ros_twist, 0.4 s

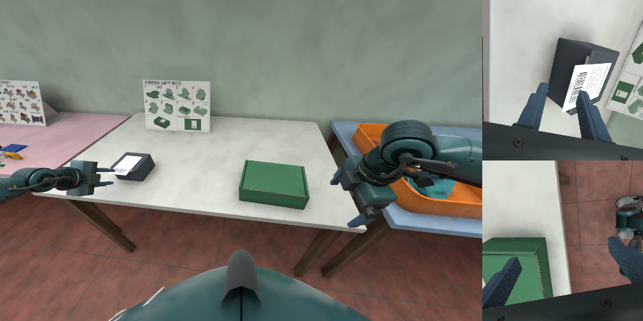R 363 -272 181, 14 0 -99, -99 1 -14, 110. L 535 506 89, 71 -9 -70, 70 -8 71, 37. Base. Head 0 41. Camera 113 0 542, 75 0 -66, 0 -100 0

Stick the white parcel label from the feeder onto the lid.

right_twist: {linear: {x: 0.000, y: 0.000, z: 0.000}, angular: {x: 0.00, y: 0.00, z: 0.00}}
right_gripper: {position: 0.110}
left_twist: {linear: {x: 0.068, y: -0.011, z: -0.006}, angular: {x: 0.00, y: 0.00, z: 0.00}}
left_gripper: {position: 0.037}
cmd_vel: {linear: {x: 0.000, y: 0.000}, angular: {z: 0.000}}
head: {pan: 0.00, tilt: 0.00}
